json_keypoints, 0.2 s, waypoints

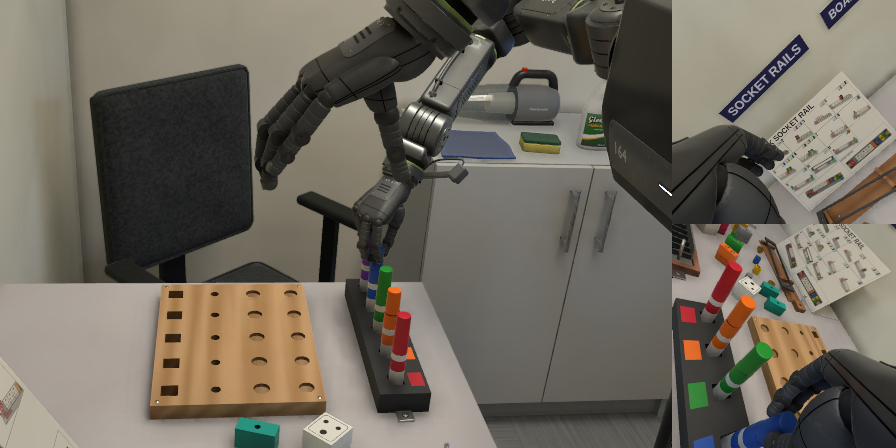R 363 -269 129, -1 -1 -100, 76 64 -2, 11, tips 10 27 104, 20 48 104, 6 53 105, -8 35 47, -18 35 43. L 528 266 486, 0 0 -100, -100 0 0, 81, tips 13 10 103, 18 -89 104, 3 -90 105, -11 -90 102, -24 -88 86. Base. Camera 621 836 720, -15 -89 -43, -99 13 7
{"right": {"points": [364.4, -267.8, 249.0, 351.0, -279.0, 129.3, 374.7, -259.0, 128.8], "thumb": [9.9, 26.6, 104.0], "index": [19.7, 47.7, 104.5], "middle": [6.0, 52.7, 105.1], "ring": [-8.3, 35.3, 47.4], "little": [-18.3, 35.0, 42.9]}, "left": {"points": [528.5, 265.5, 606.4, 478.0, 265.5, 486.6, 578.6, 265.5, 486.3], "thumb": [12.6, 10.3, 103.3], "index": [17.8, -89.0, 104.3], "middle": [3.4, -89.5, 105.2], "ring": [-10.6, -90.1, 102.1], "little": [-23.7, -87.9, 85.7]}, "base": [0.0, 0.0, 0.000]}

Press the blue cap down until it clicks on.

{"right": {"points": [364.5, -267.3, 251.0, 355.1, -266.7, 131.0, 375.1, -267.7, 131.1], "thumb": [15.4, 38.9, 101.2], "index": [19.1, 43.7, 103.2], "middle": [5.3, 44.2, 101.8], "ring": [-9.1, 36.0, 46.7], "little": [-17.4, 33.4, 44.3]}, "left": {"points": [529.6, 266.2, 606.6, 479.2, 266.2, 486.7, 579.8, 266.1, 486.5]}, "base": [-0.1, -0.2, 0.000]}
